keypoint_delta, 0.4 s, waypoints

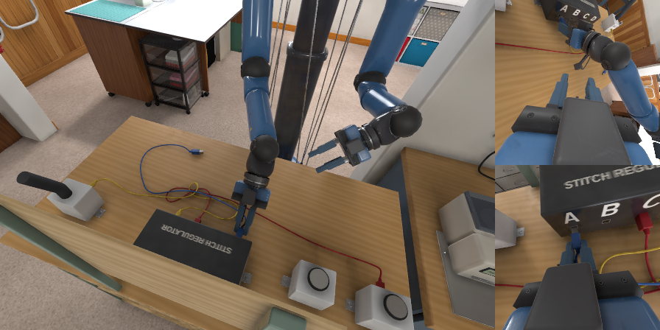R 23 594 269, -23 68 -70, -95 0 32, 15. L 217 463 406, -82 55 -15, -50 -57 65, 36. Base. Camera 632, 5 77 64, 100 -6 0

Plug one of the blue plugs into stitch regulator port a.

R497500490485500504513500495 L500500500
